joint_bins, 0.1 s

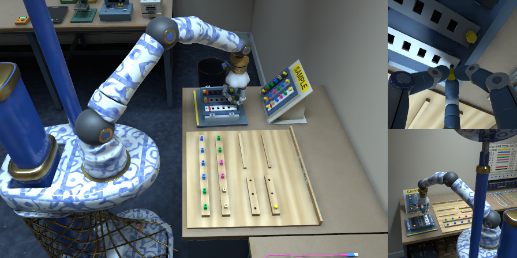R joints -46 49 -17 73 14 60 27, 522 336 84, 0 0 -100, 100 1 0, 7, tips 0 -13 146, 10 5 146, -9 5 146. Torso joints 535. Base. Camera 349 -694 962, 0 70 -71, 100 -1 -1

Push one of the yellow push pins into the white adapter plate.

128 128 128 129 128 127 128 0 128 128 128 127 128 127 128 128 128 128 128 128 128
